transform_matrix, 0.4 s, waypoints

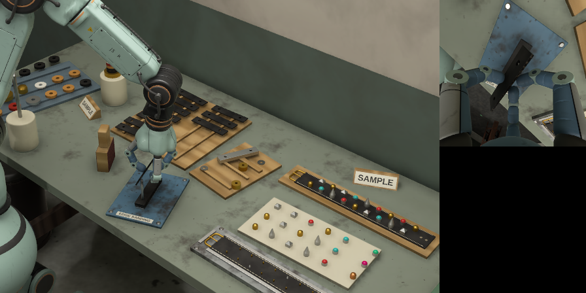R 229 -282 74, -5 14 -99, 34 -93 -14, 18, tips 0 -22 131, 12 8 129, -12 8 129. Base. Camera -756 -1236 1133, 65 49 -58, 62 -78 2
matrix: 0.938 0.343 -0.046 0.229 0.346 -0.929 0.136 -0.282 0.004 -0.143 -0.990 0.074; gripper: 0.018; thumb: 0.000 -0.022 0.131; index: 0.012 0.008 0.129; middle: -0.012 0.008 0.129
base: 0.000 0.000 0.000

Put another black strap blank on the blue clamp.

matrix: 0.939 0.342 -0.047 0.229 0.345 -0.928 0.138 -0.282 0.003 -0.146 -0.989 0.031; thumb: 0.000 -0.021 0.132; index: 0.014 0.009 0.131; middle: -0.015 0.008 0.131
